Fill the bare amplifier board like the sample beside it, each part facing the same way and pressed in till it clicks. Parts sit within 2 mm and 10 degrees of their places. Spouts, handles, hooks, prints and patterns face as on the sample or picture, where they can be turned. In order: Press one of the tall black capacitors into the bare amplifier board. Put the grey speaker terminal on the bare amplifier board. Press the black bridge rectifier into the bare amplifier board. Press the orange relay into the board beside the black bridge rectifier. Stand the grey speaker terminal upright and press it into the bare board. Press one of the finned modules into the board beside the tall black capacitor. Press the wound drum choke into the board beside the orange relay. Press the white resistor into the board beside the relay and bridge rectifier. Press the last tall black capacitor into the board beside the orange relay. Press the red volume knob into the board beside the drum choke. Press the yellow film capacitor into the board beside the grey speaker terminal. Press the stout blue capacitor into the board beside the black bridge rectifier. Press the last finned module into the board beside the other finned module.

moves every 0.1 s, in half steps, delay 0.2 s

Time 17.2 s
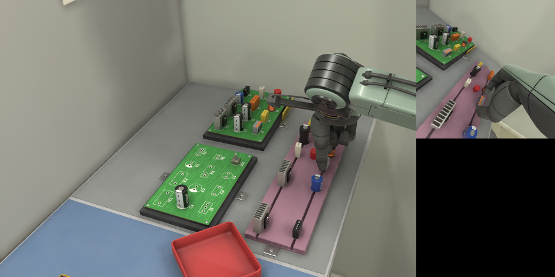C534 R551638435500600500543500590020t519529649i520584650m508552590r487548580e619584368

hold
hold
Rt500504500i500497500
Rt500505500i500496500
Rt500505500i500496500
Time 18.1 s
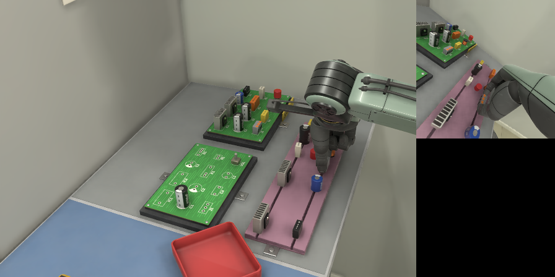C534 R551640435499600500543500590013t519534649i520580650m508552590r487548580e619584367

Rt501511497i502489497m500499496r500500496
R500496500t501512497i502489497
R500490500m500500496r500500496
R493476496500494500500i501489497m500500496r500500497
R484458493500486500500m500500496r500500497
R464448486498472499500m500500496r500501497
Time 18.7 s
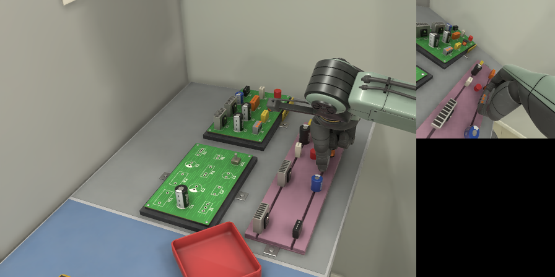C534 R551639435500600500543500590011t520535648i521578649m508552586r487548575e619584367

R440450476498454499500
R419464468500438500500m500500496r500501497
R405484460500430500500
R397496457500426500500m500501497r500501497
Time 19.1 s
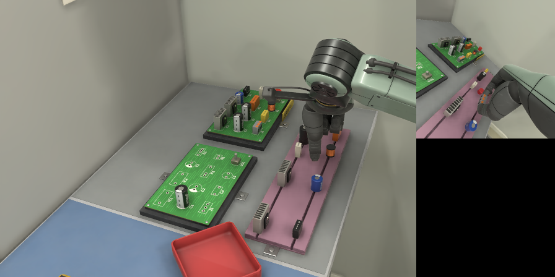C534 R543628432500600500522500598011t520535648i520578649m509552581r487549572e619584369

R394500455499424502500
R394500455498424503500
R394502455498426503500m500501499r500501499
R397500457498426503500
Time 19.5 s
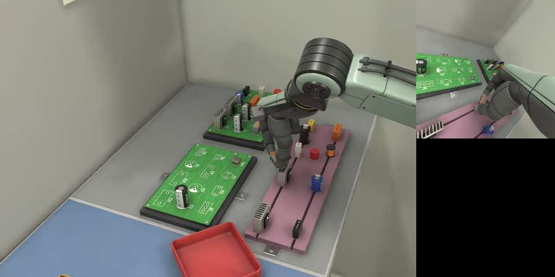C534 R521626422501600501466500594012t520535648i520578649m509553577r487550568e616585371

R402500461499424502500
R419500468499428502500
R442500477498432503500
R461500484496436502500
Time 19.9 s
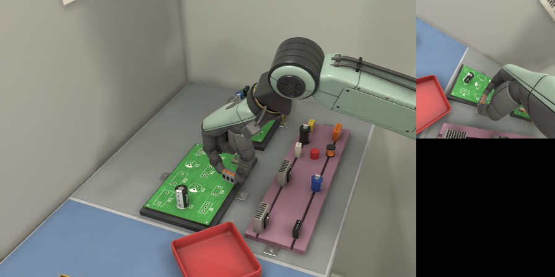C534 R499626412502600501420501560012t520535648i520578649m509554576r487551568e606585374

R479500492496440502500
R491500499498440503500
R497502501499438502500
R499500502497436501500
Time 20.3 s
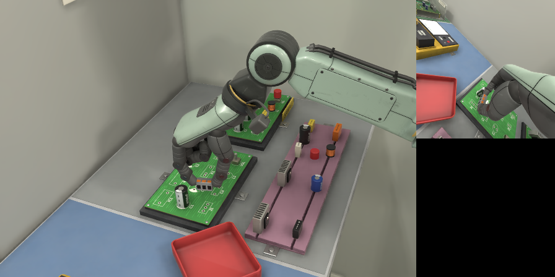C534 R489626408501600501401501515012t520535648i520578649m509554576r487551567e598585377

R500500500498434499500
R500500500498430499500
R499504502498428499500
R501514503498428499500
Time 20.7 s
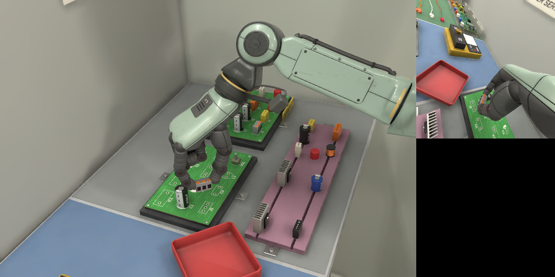C534 R489626408500600501406500466012t520535648i520578649m509554576r487551567e590583383

R502522501498432499500
R502530501498442499500
R500532500500458500500
R500522500500476500500
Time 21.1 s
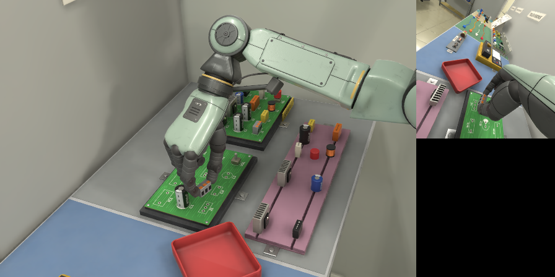C534 R489629408500600500438500422012t520535648i520578649m509554576r487551567e577579391

R500510500500490500500
hold
hold
R500500500501500498500
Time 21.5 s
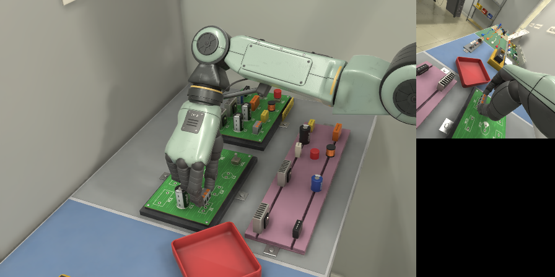C534 R489634408500600500456500410012t520535648i520578649m509554576r487551567e572577394

hold
R500500500500500500500
hold
hold
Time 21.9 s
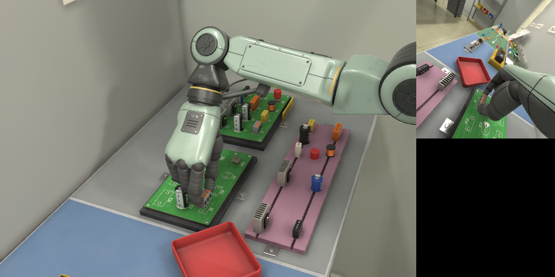C534 R489634408500600500457500410012t520535648i520578649m509554576r487551567e571577394

R500502500500502500500
R500504500500504500500
R502506501500504500500
R502508501500504500500
R500510500
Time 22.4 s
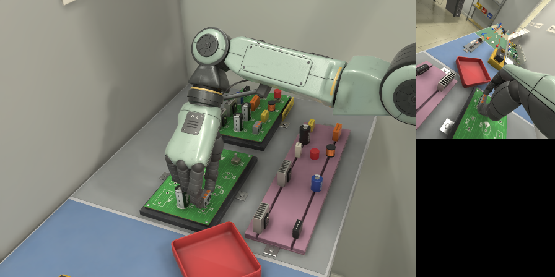C534 R489635408500600500455500411012t520535648i520578649m509554576r487551567e572577394

R500510500
R500508500
R500508500
hold
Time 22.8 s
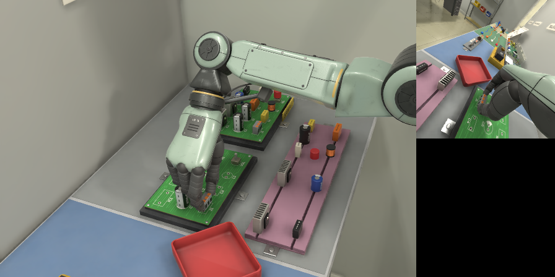C534 R489637408500600500454500411012t520535648i520578649m509554576r487551567e572577394

hold
Rt501509498i501492498
Rt500503499i500497499
Rt500499500i500501500
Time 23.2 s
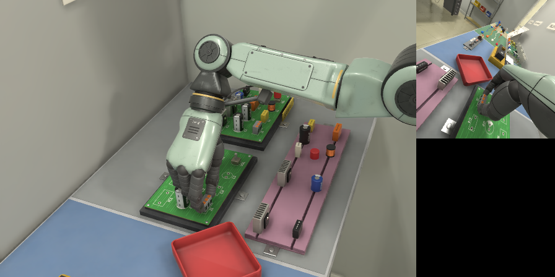C534 R489638408500600500454500411012t519535648i520578649m509554576r487551567e572577394

hold
Rt500499500i500501500
R500498500
R500494500
R500486500
R500482500
R500484500
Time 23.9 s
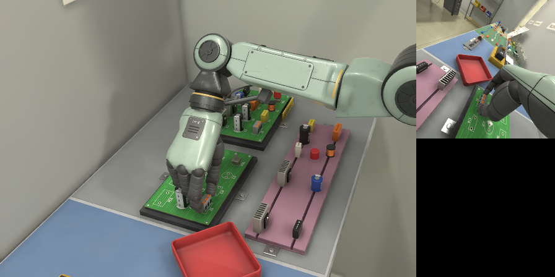C534 R489637408500600500454500411015t519533648i520581650m508554576r487551567e572577394

R500488500
hold
hold
hold
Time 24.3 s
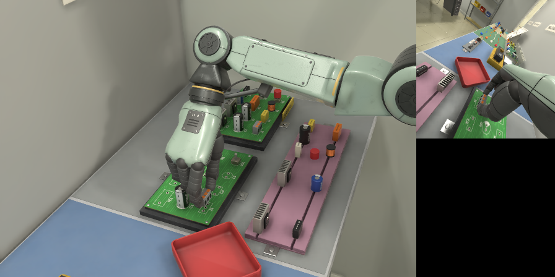C534 R489634408500600500454500411015t519533648i520581650m508554576r487551567e572577394

Rt500502501i500499501m499499513r500497512
Rt500504501i500497501
Ri500496500
Rt500502499i500497499
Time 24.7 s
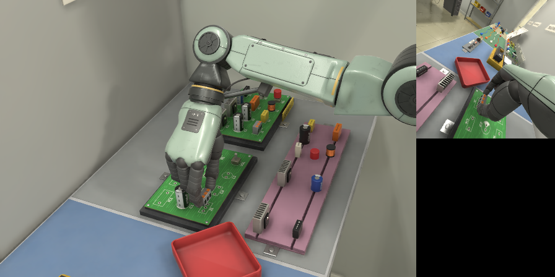C534 R489634408500600500454500411014t519533649i520581650m508552582r487549573e572577394

Rt501508498i501492498m500500499r500500499
Rt501515495i502486496m500500496r500500496
Rt502519495i503482495
Rm500500496r500500496
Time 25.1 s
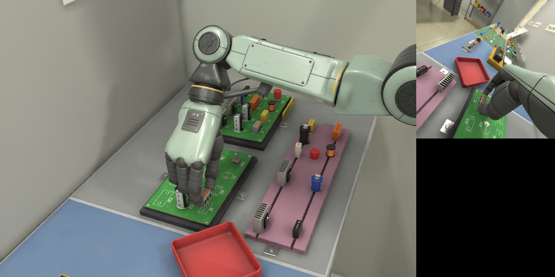C534 R489634408500600500454500411012t519535649i520579650m508552588r487548579e572577394

R498502499i503482495m500500496r500500497
R498508499r500500497
R498514499m500500496r500501497
R501518498
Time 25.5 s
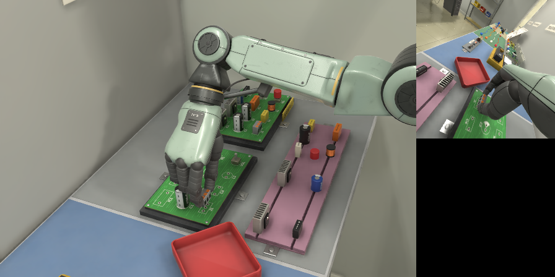C534 R488634408500600500454500411011t519536649i521579650m508553583r487548574e572577394

R503520499m500500496r500501497
R503522499
R505526499m500501497r500501497
hold
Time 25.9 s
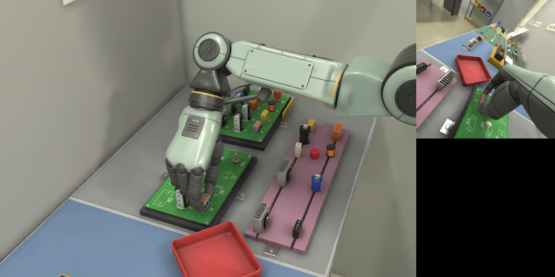C534 R488637408500600500454500411011t519536649i521579650m508553579r487550570e572577394

R503518499
R500506500m500501499r500502499
R497494501
R497484501
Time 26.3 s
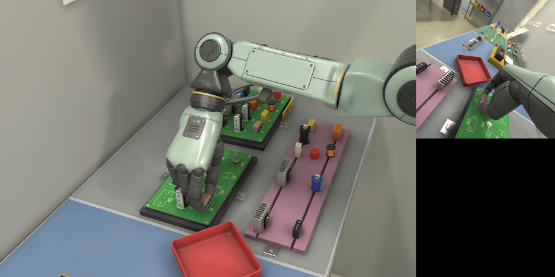C534 R489637408499600500454500411011t519536649i521579650m508554576r487550568e572577394

R500480500
hold
R500498500
hold
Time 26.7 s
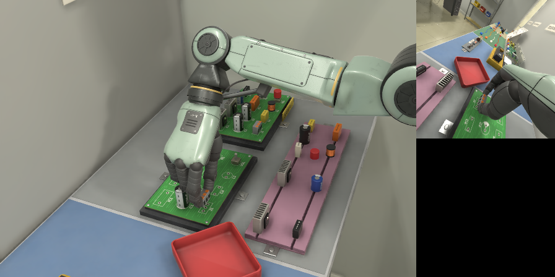C534 R488634408500600500454500411012t519536649i521579650m508554576r487552567e572577394

hold
hold
R503494499t502514496i502487496
R505486499t500505499i500495499
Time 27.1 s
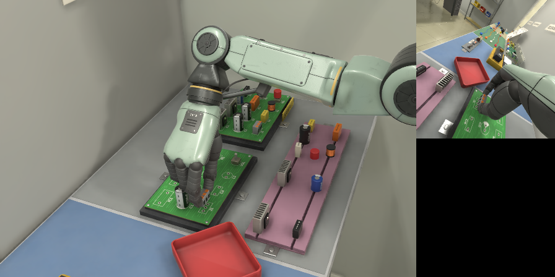C534 R488634408500600500454500411012t519536649i521579650m508554576r487552567e572577394

R515470495t500499500i500501500
R529454487
R551452477500498500500t500499500
R571460468t500499500i500501500
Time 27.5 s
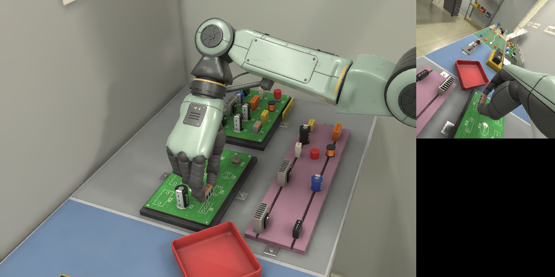C534 R491629407500600500454500411014t519534649i521580650m508554576r487552567e573577393

R586476461498498499500t500497500i499503500
R596490457t500493500i499506500m500499504r500498503
R598498456499498497500t500494500i499504500m500498508r500497507
R592500459499496497500t501497500i500501500m500498509r500497508
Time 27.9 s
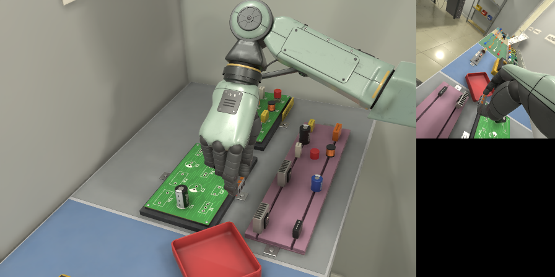C534 R507621400499600500455500411017t519532649i520582650m508554576r487552567e586582387

R573502467m500499509r500498508
R552502475m500500503r500499506
R533502484m500500503
R516502493m500501503
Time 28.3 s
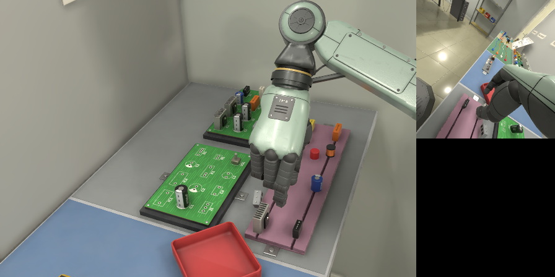C534 R526621392500600500456500410022t520528649i520585650m508552586r487548577e602585377

hold
hold
hold
hold
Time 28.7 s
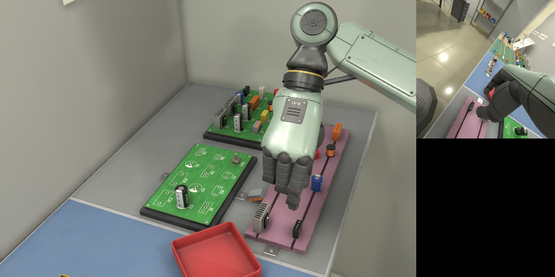C534 R529621391500600500456500410022t520528649i520585650m508553589r487548579e606585374

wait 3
R500504500
R500518500e501518498
R500532500e500534500
R500534500e500538500
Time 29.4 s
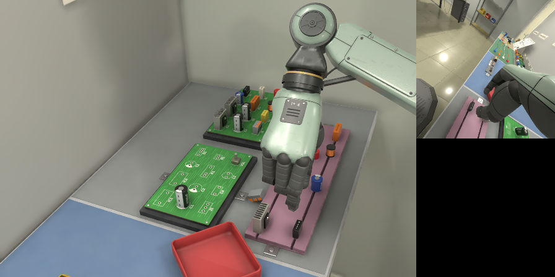C534 R529622391500600500456500410022t520528649i520585650m508553590r487548579e606585374

R500524500e500528500
R500510500
hold
hold
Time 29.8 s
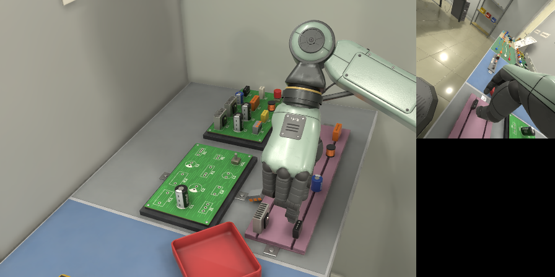C534 R529629391501600500456500410022t520528649i520585650m508553590r487548579e606592374

hold
R500502500
R500504500
R503510499
R503524499
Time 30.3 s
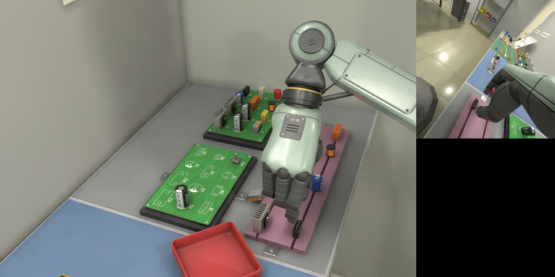C534 R529629391500600500456500410022t520528649i520585650m508553590r487548579e606592374

R501536498
R501540498
R503538499
R500528500
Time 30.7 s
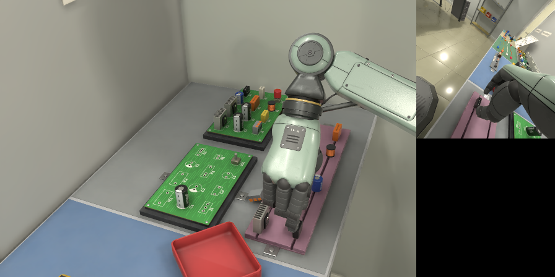C534 R529635390501600500456500410022t520528649i520585650m508553590r487548579e607592373

R500514500
R500504500
hold
R500500500
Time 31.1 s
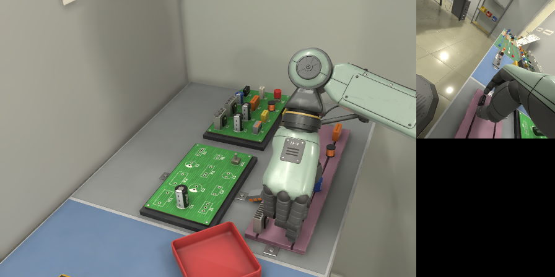C534 R529640390501600500456500410022t520528649i520585650m508553590r487548579e608592373

hold
Rt500502500i500497500
Rt500506500i500494500
hold
Rt500505500i501494500
Rt500505500i501494500
Ri501494500
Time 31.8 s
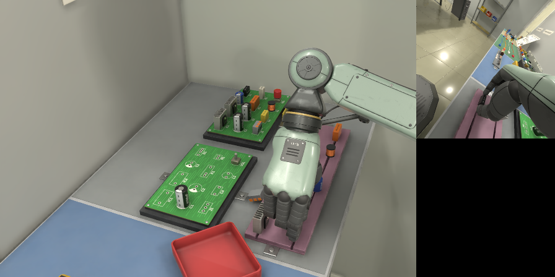C534 R529640390500600500456500410015t520532649i520580650m508553590r487548579e608592373

Rt500503499i500496499
Rt501507497i501492497m500500497r500501498
Rt501512496i502488496m500499496r500500496
Rt501513496
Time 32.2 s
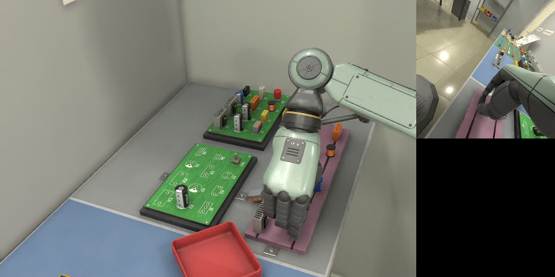C534 R529640390500600500456500410012t520534649i521577651m508553590r487548579e608592373

Rt501513497m500500496r500500497
R500494500m500500496r500500497
R499484502500502500500i501488497m500500496r500500497
R496466507500510500500m500500496r500501497
